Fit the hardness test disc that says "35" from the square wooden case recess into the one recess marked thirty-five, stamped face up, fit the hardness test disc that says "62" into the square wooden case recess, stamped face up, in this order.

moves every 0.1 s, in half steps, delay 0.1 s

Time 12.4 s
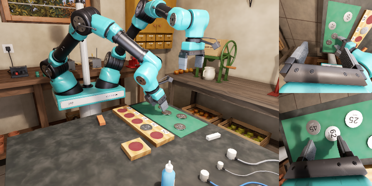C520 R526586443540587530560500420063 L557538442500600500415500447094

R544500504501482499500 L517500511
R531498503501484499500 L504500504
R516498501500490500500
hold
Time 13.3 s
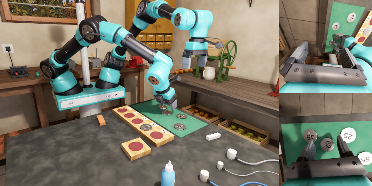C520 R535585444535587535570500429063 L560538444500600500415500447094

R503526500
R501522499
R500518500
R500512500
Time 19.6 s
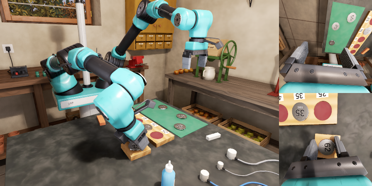C520 R498588372536587535570500429049 L560538444500600500415500447094

R501502501500500500514
hold
hold
hold
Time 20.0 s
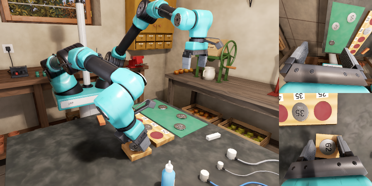C520 R498588373536587535570500429063 L560538444500600500415500447094

R500500500
hold
R500496500
R500480500
R501458501
R501436501
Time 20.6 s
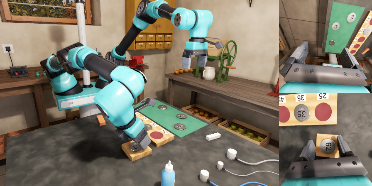C520 R498585373536587535570500429063 L560538444500600500415500447094

R500420503
R499412507
R499410513
R499424516
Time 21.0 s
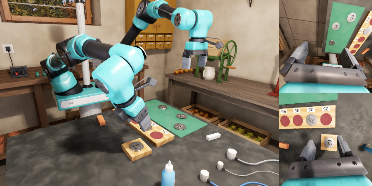C520 R498568374536587535570500429063 L560538444500600500415500447094

R499444516
R497472508
R500490503
hold
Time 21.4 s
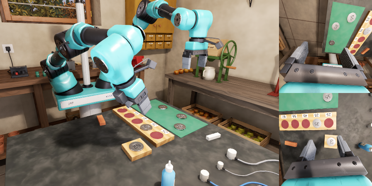C520 R498557376536587535570500429063 L560538444500600500415500447094

hold
hold
hold
hold
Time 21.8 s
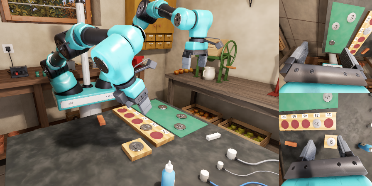C520 R498557376536587535570500429063 L560538444500600500415500447094

hold
hold
hold
hold
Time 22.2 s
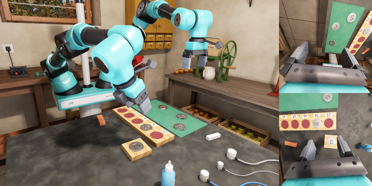C520 R498557376536587535570500429063 L560538444500600500415500447094

done
